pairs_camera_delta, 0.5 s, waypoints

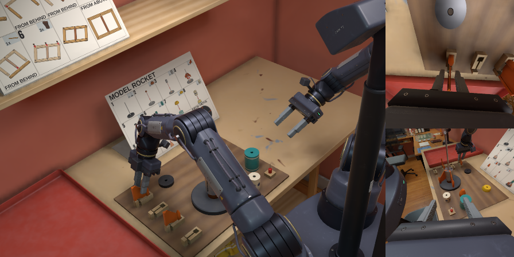R 304 -3 1558, -72 69 7, -43 -52 74, 66. L -175 197 1567, -19 91 37, 69 39 -61, 25. Base. Camera 1167, -8 -79 -61

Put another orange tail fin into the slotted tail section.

R: position x=+0 y=+0 z=+0 rotation rx=+0.0 ry=-0.1 rz=-0.3 | L: position x=-2 y=+10 z=+3 rotation rx=+0.2 ry=-0.4 rz=-0.1 grip=-25 | base forward=+0 left=+0 turn_left=+0.0
